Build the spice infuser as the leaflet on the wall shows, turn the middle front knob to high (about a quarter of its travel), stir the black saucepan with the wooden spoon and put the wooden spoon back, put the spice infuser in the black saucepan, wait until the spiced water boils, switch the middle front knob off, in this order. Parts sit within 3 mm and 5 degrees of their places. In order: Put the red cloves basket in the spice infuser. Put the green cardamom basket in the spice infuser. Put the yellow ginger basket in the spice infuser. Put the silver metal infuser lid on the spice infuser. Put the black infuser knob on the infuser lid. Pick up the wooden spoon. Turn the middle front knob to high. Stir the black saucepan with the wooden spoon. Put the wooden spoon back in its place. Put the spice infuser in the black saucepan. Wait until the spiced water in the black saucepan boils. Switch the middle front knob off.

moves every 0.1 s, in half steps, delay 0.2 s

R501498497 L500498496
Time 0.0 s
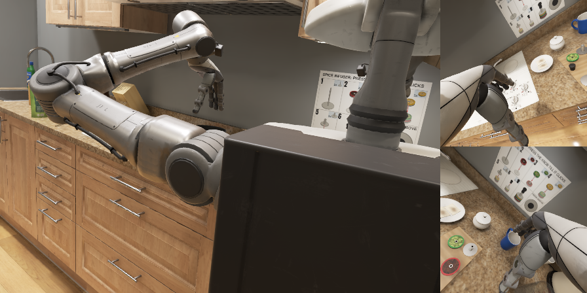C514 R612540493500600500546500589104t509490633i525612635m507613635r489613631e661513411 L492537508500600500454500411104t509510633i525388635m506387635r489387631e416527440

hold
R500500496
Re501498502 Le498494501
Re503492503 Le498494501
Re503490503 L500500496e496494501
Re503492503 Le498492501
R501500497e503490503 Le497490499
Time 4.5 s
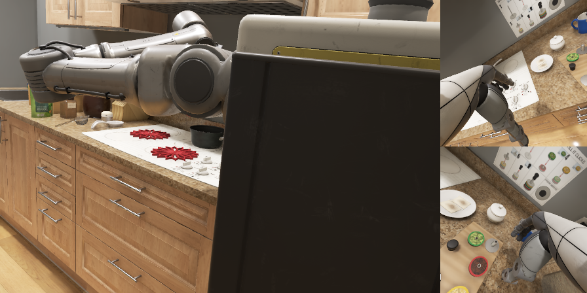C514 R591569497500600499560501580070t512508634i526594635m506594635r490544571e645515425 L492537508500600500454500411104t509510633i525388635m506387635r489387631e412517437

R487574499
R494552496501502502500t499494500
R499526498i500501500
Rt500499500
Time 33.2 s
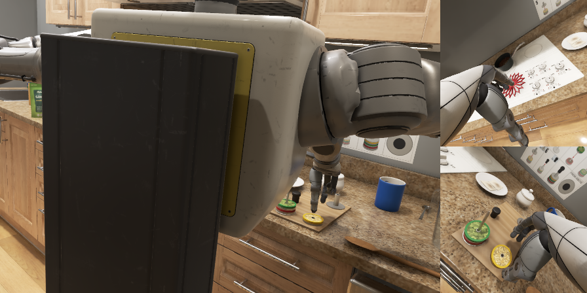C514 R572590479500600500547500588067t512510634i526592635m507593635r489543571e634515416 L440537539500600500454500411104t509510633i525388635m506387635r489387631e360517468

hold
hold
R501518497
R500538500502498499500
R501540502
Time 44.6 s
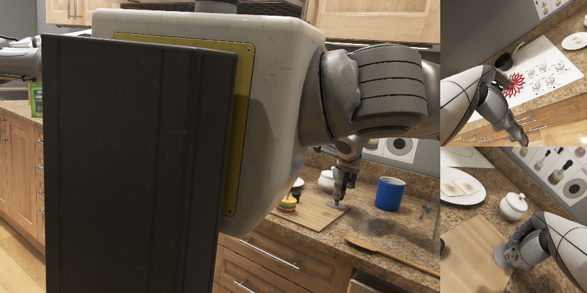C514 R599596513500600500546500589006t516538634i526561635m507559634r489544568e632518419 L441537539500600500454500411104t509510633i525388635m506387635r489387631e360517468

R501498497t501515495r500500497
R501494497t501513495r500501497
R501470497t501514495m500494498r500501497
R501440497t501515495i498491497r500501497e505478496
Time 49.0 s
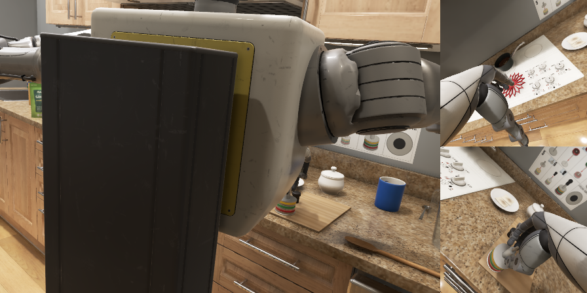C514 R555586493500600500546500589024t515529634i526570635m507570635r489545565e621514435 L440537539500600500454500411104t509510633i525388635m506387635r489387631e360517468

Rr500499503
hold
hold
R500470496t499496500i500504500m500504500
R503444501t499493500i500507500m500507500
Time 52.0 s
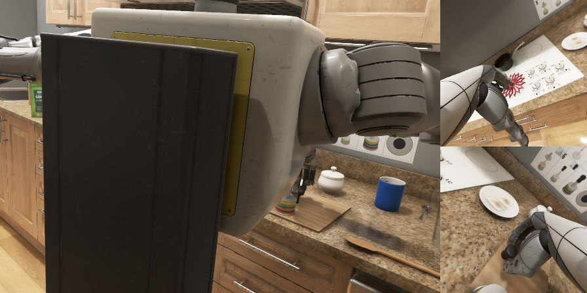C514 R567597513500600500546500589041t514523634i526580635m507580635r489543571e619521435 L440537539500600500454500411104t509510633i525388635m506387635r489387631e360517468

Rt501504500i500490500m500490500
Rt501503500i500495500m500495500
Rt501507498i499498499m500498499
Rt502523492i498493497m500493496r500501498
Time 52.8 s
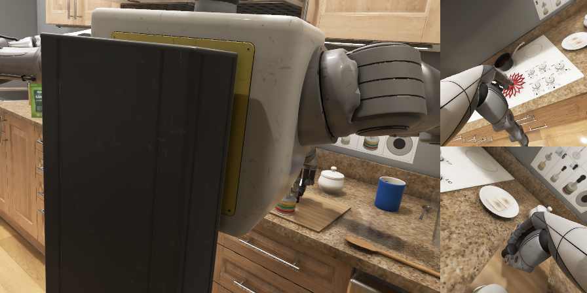C514 R567597513500600500546500589019t516535633i526571635m506569635r489544569e619521435 L440537539500600500454500411104t509510633i525388635m506387635r489387631e360517468

Rt503530487r500500497
R501494497t503529488i498484494m500486494r500501497
R501470497t502528489i498484495m500487495r500501497
R501442497t502527489i498485495r500501497
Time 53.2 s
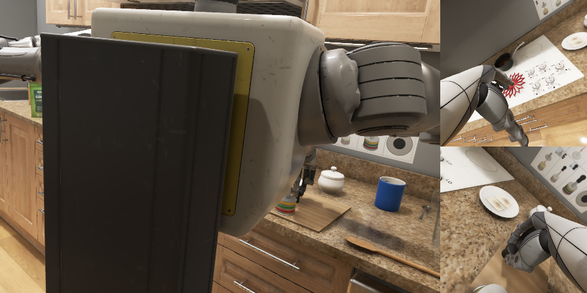C514 R567597513500600500546500589019t516535634i526571635m506569635r489544565e619520435 L440537539500600500454500411104t509510633i525388635m506387635r489387631e360517468

R499414496t502527490m500488495
R496400489t502526490r500501498
R487402473t502525491i497486496
R473416452t501524491r500502499
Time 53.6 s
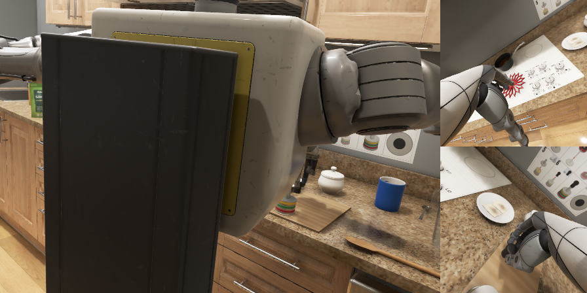C514 R567583513500600500546500589019t516535634i526570635m506569635r489545562e621511435 L441537539500600500454500411104t509510633i525388635m506387635r489387631e360517468

R461448431500502500500t501524491m500489495
R457478420t501524491i498487496e499492503
R462500429t501523491e498510505
R474508448t501523491
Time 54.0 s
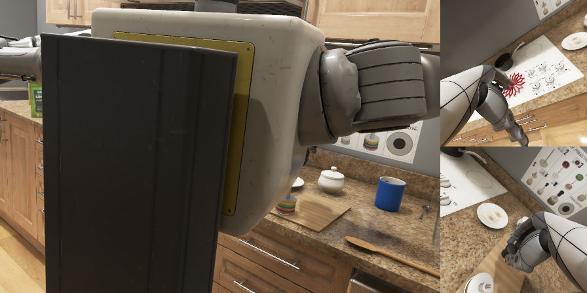C514 R560569502500600501547499588019t516535634i526571635m507569635r489547560e622503434 L440537539500600500454500411104t509510633i525388635m506387635r489387631e360517468

R487508471t501523491
Rt501524491i498486495
Rt501525490m499488495
Rt501525490
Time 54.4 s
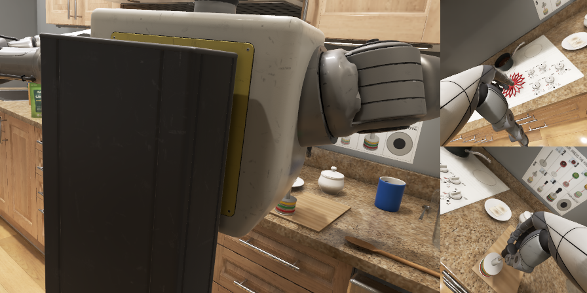C514 R556570493500600501547499588019t516535634i526570635m507569635r489547560e622505434 L440537539500600500454500411104t509510633i525388635m506387635r489387631e360517468

Rt502530488i497484495m499486494
R498502494500498500500t503534485i497482494m500484493
R496508491498498501500t503536484i497480493m500482492
R496514491t503536484
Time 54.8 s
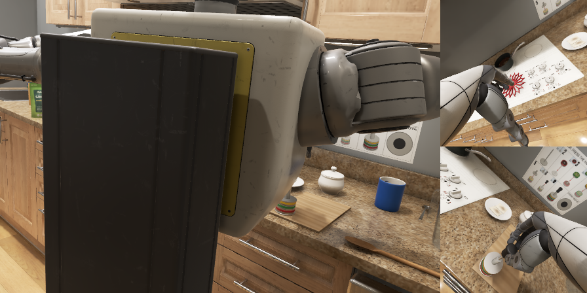C514 R555570493500600500547500588019t516535634i526570635m506569635r489547560e622505434 L440537539500600500454500411104t509510633i525388635m506387635r489387631e360517468

R500514494t503536484i496480493
R501514497t503536484
R501514497t503535484
R500514496t503535484m499483492
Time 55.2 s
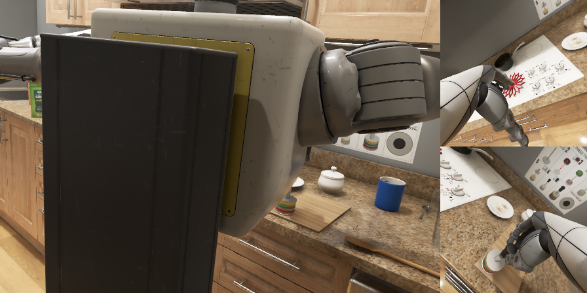C514 R555573492500600499546501589018t516535634i527570635m507568635r489547560e622507434 L440537539500600500454500411104t509510633i525388635m506387635r489387631e360517468

R500514496t503535484
R501514497t503534484i496481493
R501514497t503534485m499483493
R501516497t503534485
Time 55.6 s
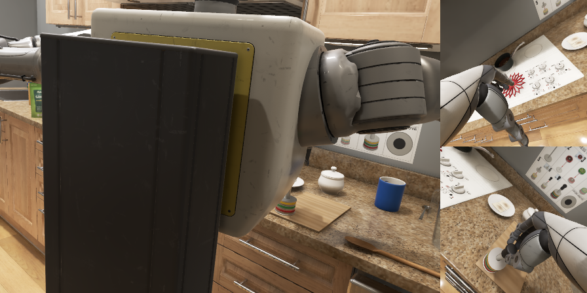C514 R555576492500600499546501589018t516535634i526570635m507568635r489547560e622509434 L440537539500600500454500411104t509510633i525388635m506387635r489387631e360517468

R501522497t503535484i497480493
Rt503536484
Rt504537483m500482492
Rt504537483
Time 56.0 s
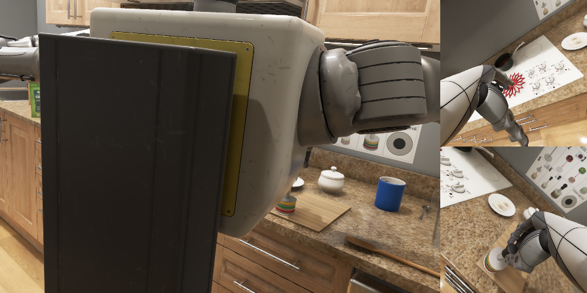C514 R555577492500600500546500589018t516535634i526570635m506568635r489547560e621510434 L440537538500600500454500411104t509510633i525388635m506387635r489387631e360517468

Rt504537483
Rt504537483
R501508497t504537483
R499498498500500500500t503529488i498485495m500487494
R499498496t501510497i499495499m500495498
Rt500499500i500501500m500501500
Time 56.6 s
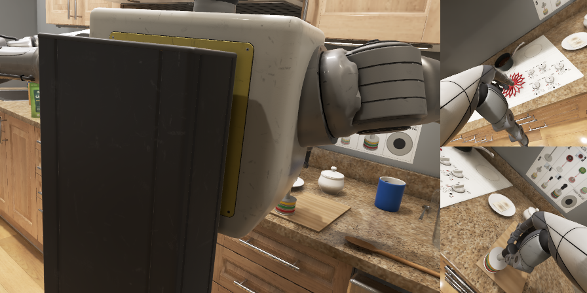C514 R555577492500600500546500589018t516535634i526570635m506568635r489547560e621509435 L440537539500600500454500411104t509510633i525388635m506387635r489387631e360517468

R500500496
Ri500501500
Rt500500499i500501500m500501500
Rt500498500i500503500m500503500
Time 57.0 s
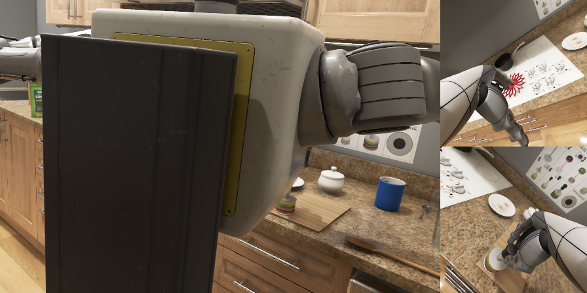C514 R555577492500600500546500589022t516532634i526572635m506570635r489547560e621509435 L440537539500600500454500411104t509510633i525388635m506387635r489387631e360517468

Rt499492500i499507500m500507500r500499503
Rt498490500i499508500m501511500r500497507
Rt499493500i500505500m501507500r500497507
Ri500501500m501502500r500498506
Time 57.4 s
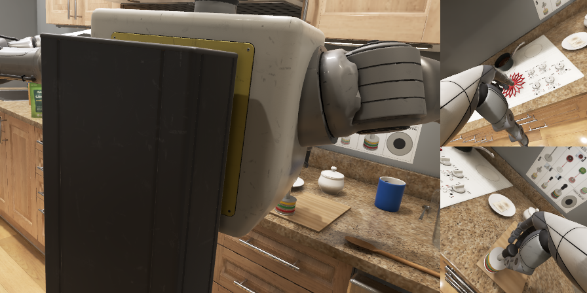C514 R555577492500600500546500589036t514525634i525579635m506577635r489545564e621509435 L440537539500600500454500411104t509510633i525388635m506387635r489387631e360517468

Ri500498500m500498500r500499504
R501496497t500498500i500501500m500500501r500500503
R501478497i500501500m500501500
R501458497
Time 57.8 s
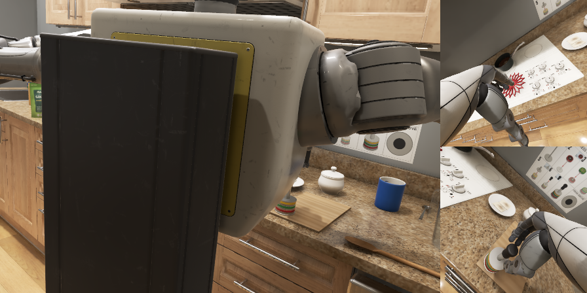C514 R555577492500600500546500589041t514522634i525579635m507579635r489543570e621509435 L440537539500600500454500411104t509510633i525388635m506387635r489387631e360517468

R501454497m500501500
R500460496
R499476496
hold
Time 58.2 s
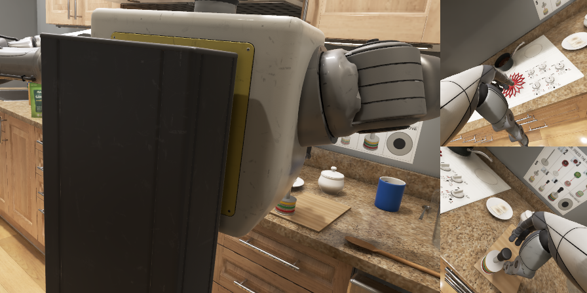C514 R555568492500600500546500589044t514521634i526580635m507581635r489544571e622504434 L440537539500600500454500411104t509510633i525388635m506387635r489387631e360517468

hold
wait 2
Rt499497501i499505501m500495498
Rt498487502i497515502m499481486
Rt496477501i495523501m499468465
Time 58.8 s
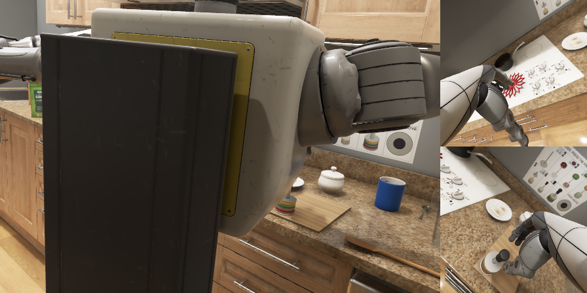C514 R554568492500600500546500589044t514521634i525581635m507581635r489544571e622503434 L440537539500600500454500411104t509510633i525388635m506387635r489387631e360517468

Rt496475499i492521499m500475456
Rt498483497i494516496m501488464
Rt499491498m501498485
Rm500499494
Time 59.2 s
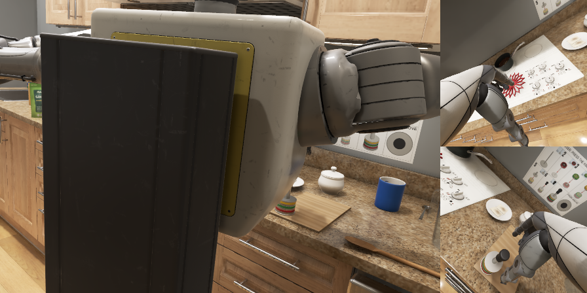C514 R554568492500600500546500589066t510496634i518607636m506548593r489544571e622503434 L440537539500600500454500411104t509510633i525388635m506387635r489387631e360517468

Rm500500496
R505496496t501504501i500501500
R518480485t501508501i499497500
R533464468500502500500t502510501i500494500
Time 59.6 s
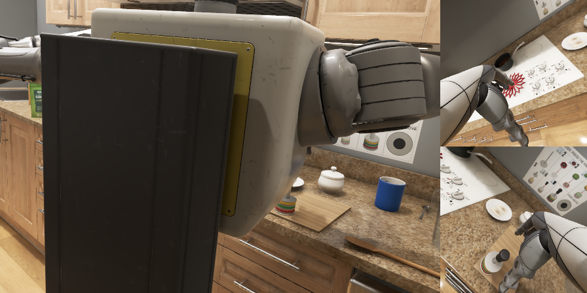C514 R554568492500600500546500589072t509490633i517608636m506547581r489544571e622503434 L440537539500600500454500411104t509510633i525388635m506387635r489387631e360517468

R557468446500506500500t502510500i500491500
R576482430500508500500t502510500i500491500
R584494423500510500500t502509496i500490496
R586500422498510501500t502509493i500490493
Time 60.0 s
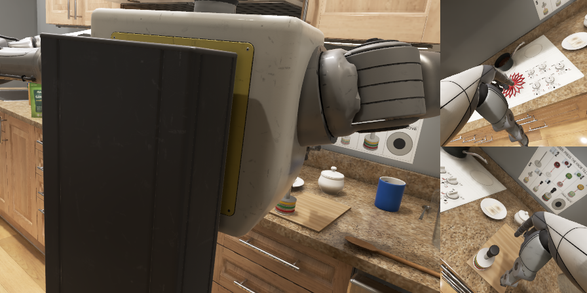C514 R563562484500600500549500587054t511503634i516599636m506547580r489544571e631498422 L440537539500600500454500411104t509510633i525388635m506387635r489387631e360517468

R586504422497508499500t503509490i500491490
R586506422499508498500t502509492i500491492
R584506423500508500500t502510495i500491495
R584508423498510501500t502509498i501491498
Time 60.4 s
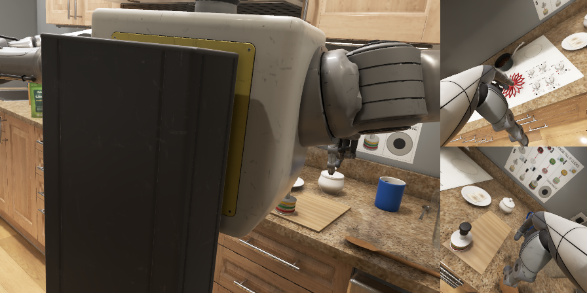C514 R582562468500600500554500584034t514516625i516585627m506547580r489544571e642495397 L441537539500600500454500411104t509510633i525388635m506387635r489387631e360517468

R585518425498510501500
R584528427500508500500i501495500
R575546433500508500500t500503500i500495500
R565566441500506500500t500504500i500496500
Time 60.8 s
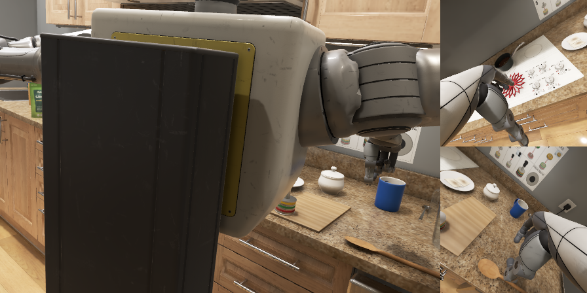C514 R600566452500600500560500580020t516525622i517575623m506547580r489544571e645492369 L441537539500600500454500411104t509510633i525388635m506387635r489387631e360517468

R547584456499504498500t501504500
R532592471499504498500t500502499i500497499
R515580484t500505499i501493498m500500498r500500498
R506556493t500501500i500499500m500500501r500500501
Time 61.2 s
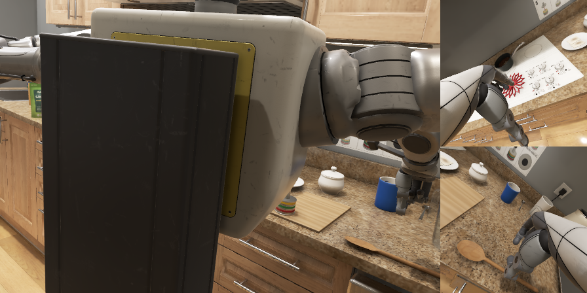C514 R612581441500600500563500578014t516529622i518571624m507547580r489544571e645496358 L441537538500600500454500411104t509510633i525388635m506387635r489387631e360517468

R499528496i500502501r500500501
hold
hold
R499498498
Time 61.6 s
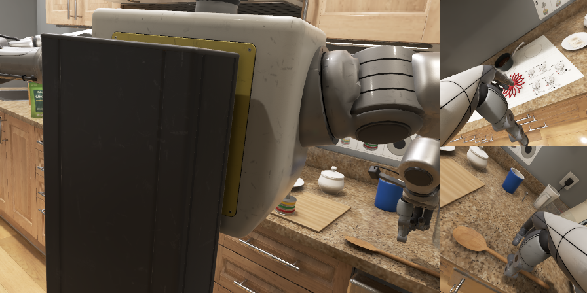C514 R614592440500600500563500577011t516531622i518570624m507546580r489544571e646500359 L441537539500600500454500411104t509510633i525388635m506387635r489387631e360517468

hold
hold
R500500500
hold
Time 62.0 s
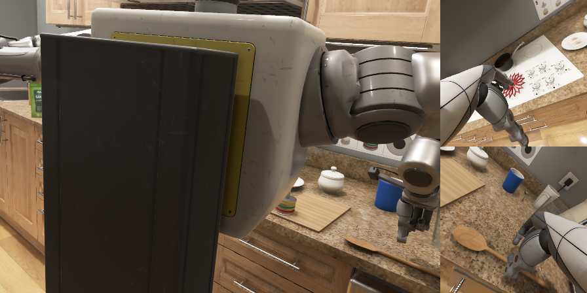C514 R614592440500600500563500577012t516531622i518571624m507547581r489544571e646501359 L441537539500600500454500411104t509510633i525388635m506387635r489387631e360517468

hold
hold
R499520498e502508512
R499538498
R500542500
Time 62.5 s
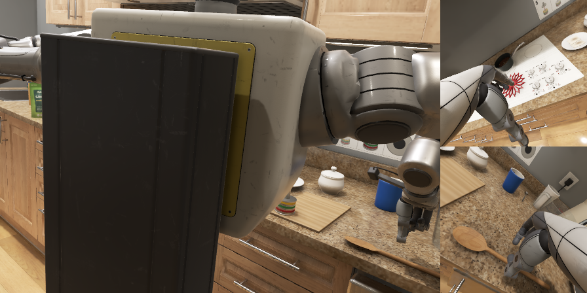C514 R614592440500600500563500577012t516531622i518571624m507547581r489544571e646501360 L441537539500600500454500411104t509510633i525388635m506387635r489387631e360517468

R500536500
R499530498
R499526496
R499524496
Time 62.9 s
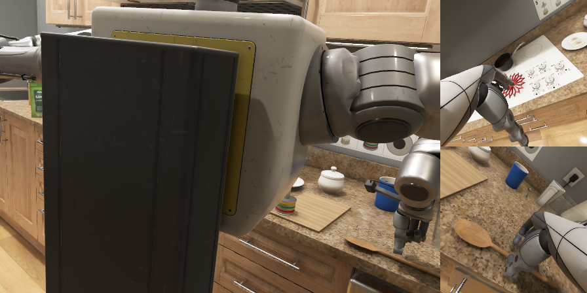C514 R614601441500600500563500577012t516531622i518571624m507547581r489544571e646507363 L441537539500600500454500411104t509510633i525388635m506387635r489387631e360517468

R499522498
R501512497
hold
hold
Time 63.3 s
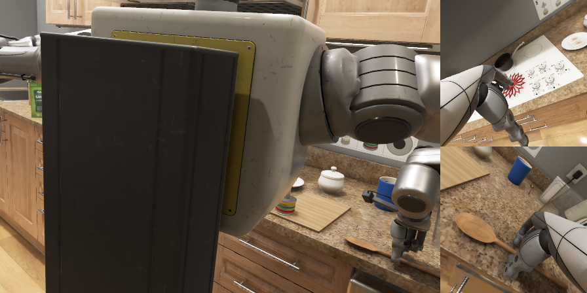C514 R614606441500600500563500577012t516531622i518571624m507547581r489544571e646510364 L441537539500600500454500411104t509510633i525388635m506387635r489387631e360517468

R499500498501500502500
hold
hold
Rt500501500i500498500
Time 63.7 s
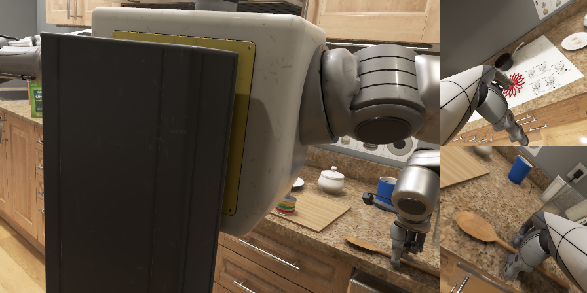C514 R614606440500600500563500577012t516531622i518571624m507547581r489544571e646510363 L441537539500600500454500411104t509510633i525388635m506387635r489387631e360517468

Rt501504500i500495500
hold
R501498497499500498500t501504500i501495500
Rt501504500i501495500
Rt500504500i500495500
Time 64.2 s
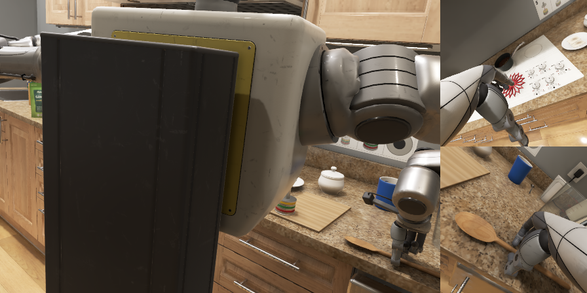C514 R614606440500600500563500577006t517535622i519566624m507546580r489544571e646510363 L441537539500600500454500411104t509510633i525388635m506387635r489387631e360517468

Rt501504500i500495500
Rt500501500i500495500
R499500498t500501500i500498499m500501499
Rt500505498i501495497m500500497r500500497
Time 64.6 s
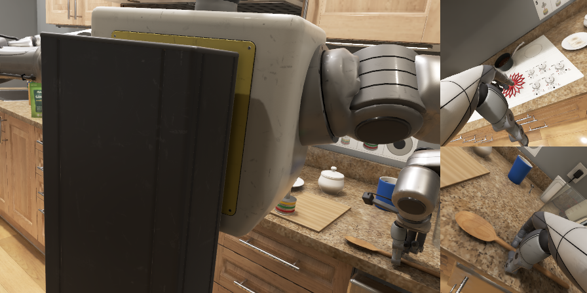C514 R614606440500600500563500577000t518538622i519562625m507546580r489544571e646510363 L441537539500600500454500411104t509510633i525388635m506387635r489387631e360517468

Rt500507498m500500496
R499500498i501494497r500500497
Rt500506498m500500497r500500497
Rt500506498m500500497r500500497
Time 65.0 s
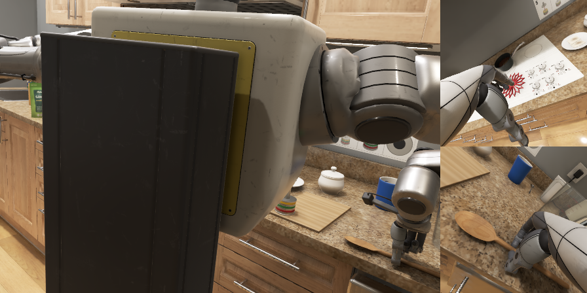C514 R614606440500600500563500577000t518538622i519561624m507547577r489544568e646510364 L441537539500600500454500411104t509510633i525388635m506387635r489387631e360517468

Rt500506498m500500497r500500497
R499496498t500506498m500500497r500501497 L503500497t500498500i500502500m500502500r500502500
R499482498 L523510500500504500500t501495501i500505501m500505500r500505500
R499466498t500506498m500500497r500501497 L546524504500510500500t501492500i500508500m500508500r500508500
